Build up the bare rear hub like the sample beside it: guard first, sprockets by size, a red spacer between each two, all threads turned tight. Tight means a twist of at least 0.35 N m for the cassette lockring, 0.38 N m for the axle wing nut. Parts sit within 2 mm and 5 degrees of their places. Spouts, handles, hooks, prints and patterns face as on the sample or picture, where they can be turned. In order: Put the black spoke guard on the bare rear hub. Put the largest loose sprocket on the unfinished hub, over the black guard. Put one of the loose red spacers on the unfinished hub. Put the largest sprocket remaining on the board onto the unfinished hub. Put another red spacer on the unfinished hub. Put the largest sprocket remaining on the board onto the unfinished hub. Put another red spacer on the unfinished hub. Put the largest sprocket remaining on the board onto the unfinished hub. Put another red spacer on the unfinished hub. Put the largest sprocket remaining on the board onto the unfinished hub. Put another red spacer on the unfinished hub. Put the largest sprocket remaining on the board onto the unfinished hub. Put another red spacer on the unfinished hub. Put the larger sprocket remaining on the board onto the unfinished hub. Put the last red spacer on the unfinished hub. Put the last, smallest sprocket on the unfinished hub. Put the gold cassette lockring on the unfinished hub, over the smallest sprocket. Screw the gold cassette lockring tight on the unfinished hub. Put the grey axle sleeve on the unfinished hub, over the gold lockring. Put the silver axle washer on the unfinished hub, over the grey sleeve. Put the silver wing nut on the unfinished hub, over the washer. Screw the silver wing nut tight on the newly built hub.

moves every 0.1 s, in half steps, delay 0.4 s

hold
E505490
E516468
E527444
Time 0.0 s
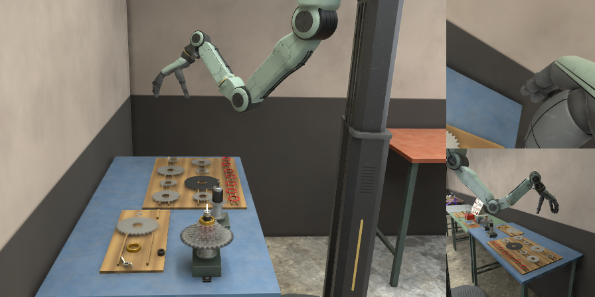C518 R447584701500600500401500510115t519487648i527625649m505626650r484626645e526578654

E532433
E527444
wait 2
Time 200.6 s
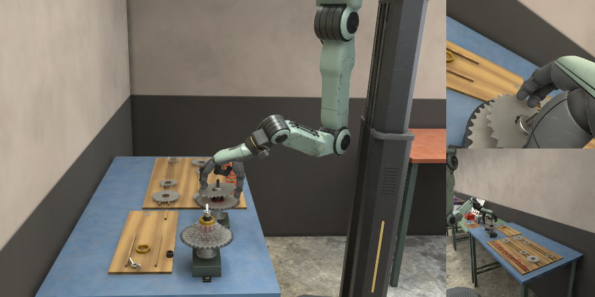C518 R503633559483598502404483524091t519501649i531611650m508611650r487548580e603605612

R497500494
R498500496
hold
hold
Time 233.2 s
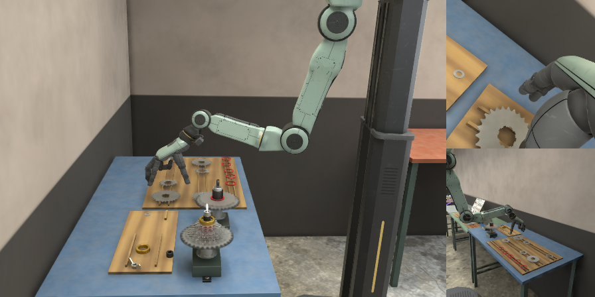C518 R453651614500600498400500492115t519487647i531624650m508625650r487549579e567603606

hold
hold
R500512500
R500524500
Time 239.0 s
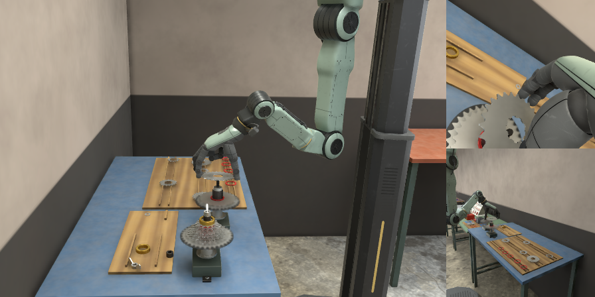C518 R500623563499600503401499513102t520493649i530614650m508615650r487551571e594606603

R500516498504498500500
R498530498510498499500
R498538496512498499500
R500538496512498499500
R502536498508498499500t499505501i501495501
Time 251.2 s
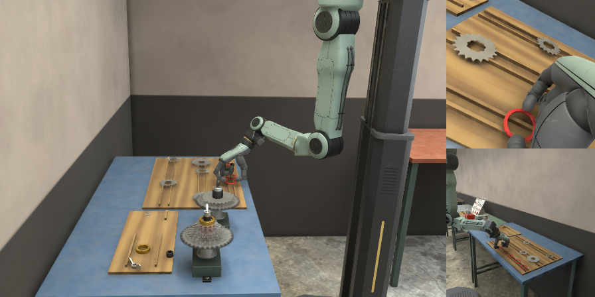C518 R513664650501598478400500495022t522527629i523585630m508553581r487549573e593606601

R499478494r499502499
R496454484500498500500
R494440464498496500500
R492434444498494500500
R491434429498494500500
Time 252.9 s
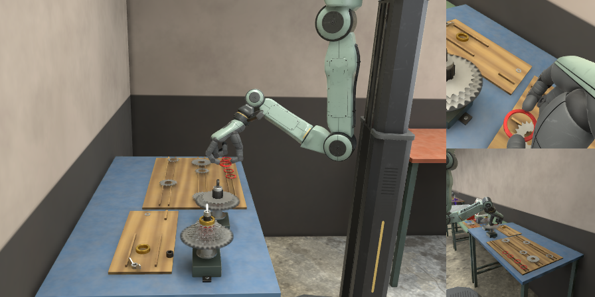C518 R506628602506597477402500478023t522527629i522585630m508554578r486551569e605606597

R485504409496494500500
R489516431
R492524457
R496518480
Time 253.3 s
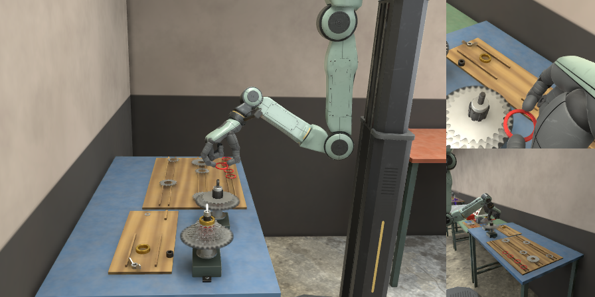C518 R503623579507597476404501472023t522527629i522585630m508554578r486551569e603606601

R499508494
hold
hold
R500516500496500498500
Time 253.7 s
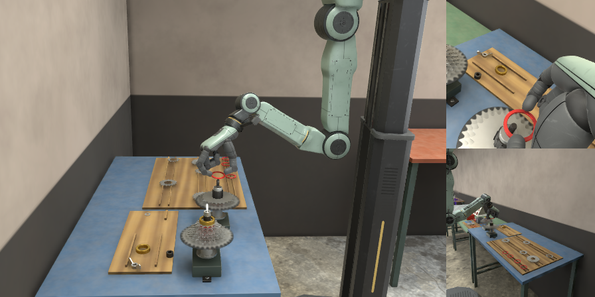C518 R500626564508597476405500469023t522527629i522585630m508554577r486551569e601606603

R500532500490500497500
R500538502488500497500
R498538502488500497500
R498538502492500497500
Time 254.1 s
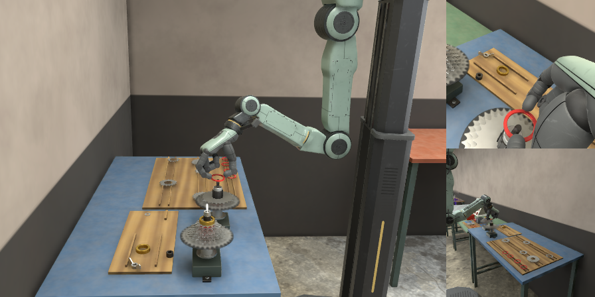C518 R500627563508596474405500469023t522527629i522585630m508554577r486551569e602606603

R500538502496500498500
R500534500
R500530500
R500518500
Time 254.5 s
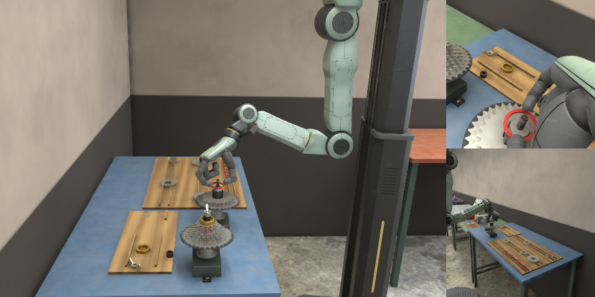C518 R500635563511594467405500469023t522527629i522585630m508554577r486551569e604606603

hold
hold
Rt499503499i500497499
Rt500501500i500499500
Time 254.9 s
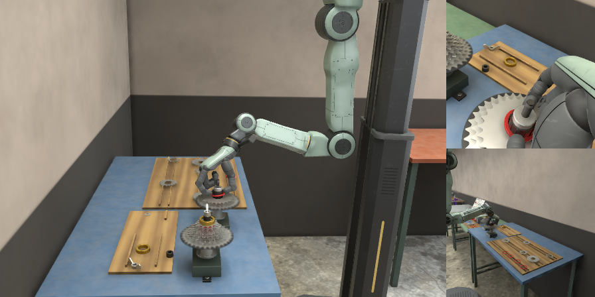C518 R500642563511593465405500469023t522527629i522584630m508554577r486551569e605606603

Rt500499500i500501500
hold
Rt500498500i500501500
Rt500497500i500503500m500499504r500499503
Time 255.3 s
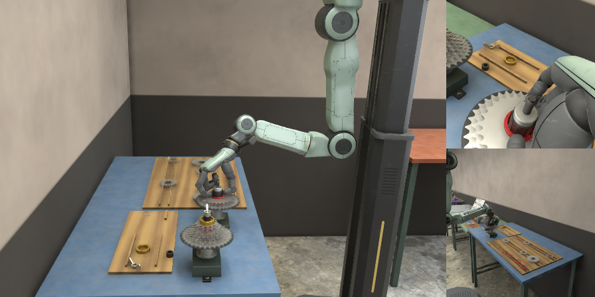C518 R500643563511593465405500469023t522527629i522585631m508554577r486551569e606606603

Rt499495502i499506502m500499507r500498506
Rm500500507r500499506
Rm500500507r501499506
Rm500500505r501499504
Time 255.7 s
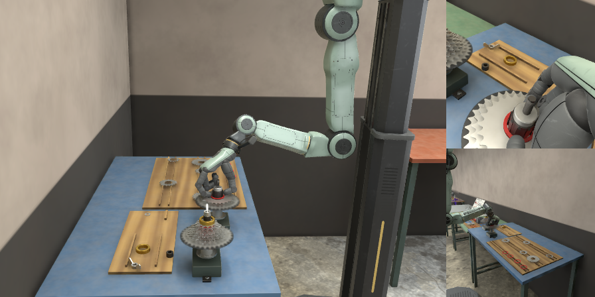C518 R500643563511593465405500469025t522526629i522586631m508554578r486551569e606606603

R500500500m500500503r500499503
R500484498m500500503
R500464498502500500500m500500503r500500501
R500448498513500505500
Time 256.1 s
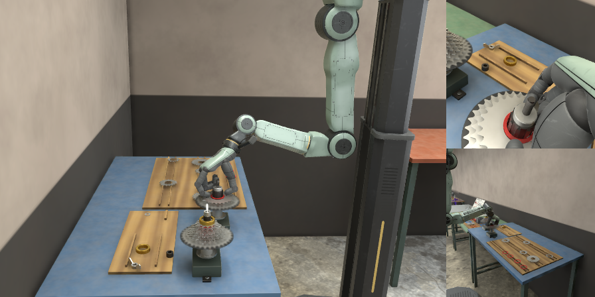C518 R500643563511593465405500469031t522522630i522590632m508553586r487549577e606606603

R502442496525500508500
R501444492531500509500
R501448494533500511500m500500499
R501452506531500509500
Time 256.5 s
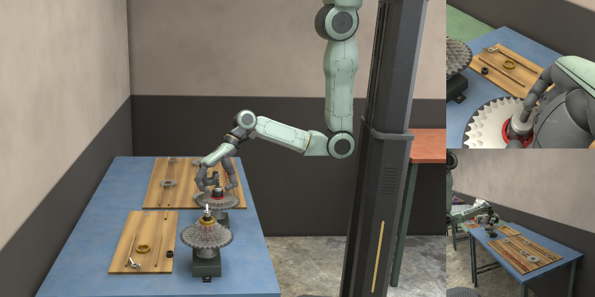C518 R500637563511594467405500469031t521521631i521591632m508552590r487549579e605606603

R499456514527500507500
R497474512517500504500
hold
R500500500
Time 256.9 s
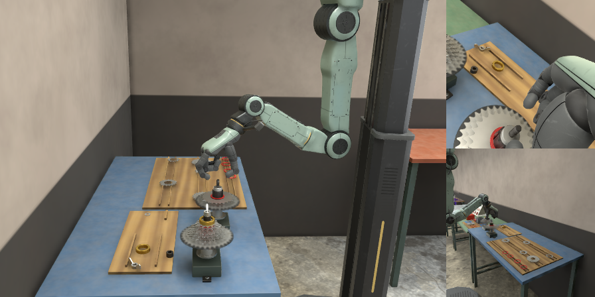C518 R500625563503599490405500470031t521521631i521591632m508552590r487549579e601606604

hold
hold
Rt501498504i500504506m500500505
Rt501489513i502515514m499503524
Rt500477517i504526516m498528549
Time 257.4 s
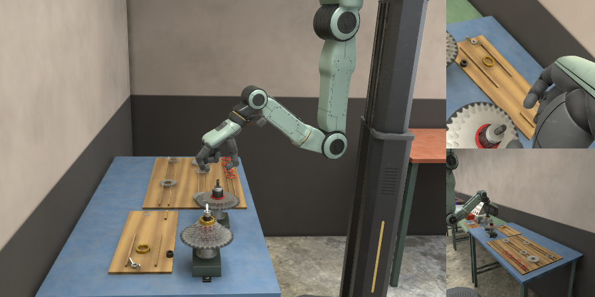C518 R500621566500600500405500470031t521521631i521591632m508552589r487549579e597606603

Rt499471512i505524510m500564552
Rt500479504i507516502m501562533
Rt498490500i506506500m502544511
Rt498495499i504504500m501520501
hold
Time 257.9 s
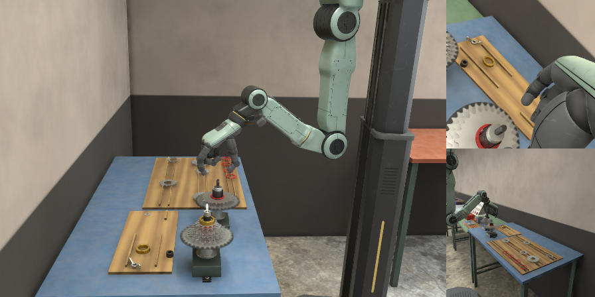C518 R500621566500600500405500470053t522510644i523608647m507556616r487549579e597606603

hold
R496496522t500501500i500499500m500499499
R493494549500502500500t500504501i500496500m500495499
R491496571t500505501i500496500m500495500
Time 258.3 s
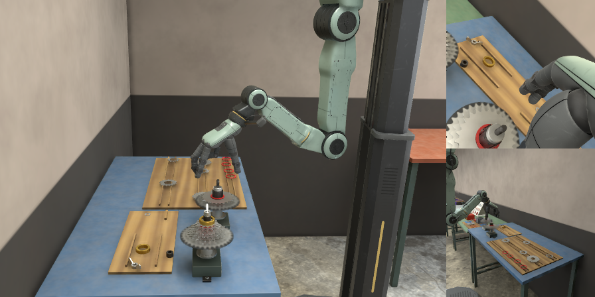C518 R500621566500600500405500470115t520488648i530625649m508622651r487549579e597606603

R489500586500504500500t500506501i500498499m500494500
R487504594500506500500
R488506598502506500500
R486508600502506500500t500502500i500503499m500498500
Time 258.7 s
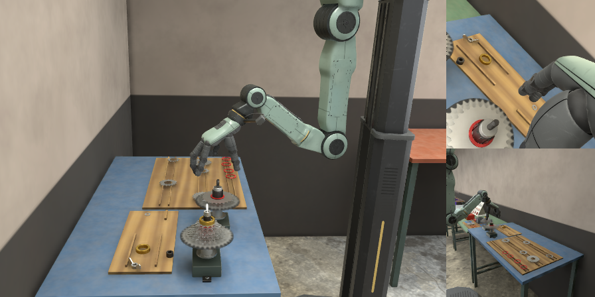C518 R499620571500600500405500470114t520489648i530620651m508624650r487549579e598606603

R486510600502506500500t500501500i501500500m500499500
R486512602502506500500i500499500
R486514602502508500500t500499500i500498500
R486516602502508500500
